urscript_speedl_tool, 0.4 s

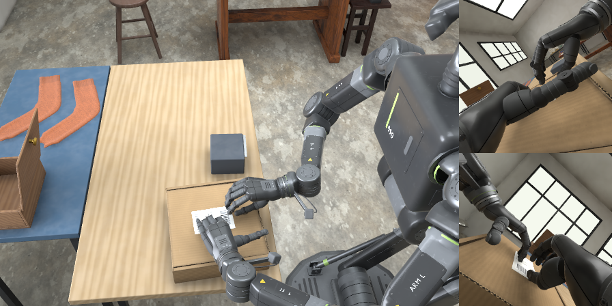R 14 985 710, -71 70 -12, -67 -72 -19, 16, tips 15 31 124, 21 62 125, 4 63 125, -13 63 122, -27 65 109. L -31 1022 654, -19 82 54, 32 57 -76, 43, tips 123 -19 41, 21 -76 125, 1 -78 127, -13 -78 121, -29 -103 103. Base. Camera 1088, 0 73 69, 100 0 0

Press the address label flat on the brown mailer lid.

speedl(in_tool([-0.001, 0.001, 0.003, 0.00, 0.00, 0.00]), a=5) # right
rq_move(213) # right
set_thumb([0.000, 0.000, 0.000]) # right
set_index([0.000, 0.000, 0.000]) # right
set_middle([0.000, 0.000, 0.000]) # right
set_ring([0.000, 0.000, 0.000]) # right
set_little([0.000, 0.000, 0.000]) # right
speedl(in_tool([-0.002, 0.000, 0.002, 0.00, 0.00, 0.00]), a=5) # left
rq_move(178) # left
set_thumb([0.000, 0.000, 0.000]) # left
set_index([0.000, 0.000, 0.000]) # left
set_middle([0.018, 0.000, -0.011]) # left
set_ring([0.000, -0.003, 0.003]) # left
set_little([0.000, 0.000, 0.000]) # left
set_base([0.000, 0.000, 0.000])
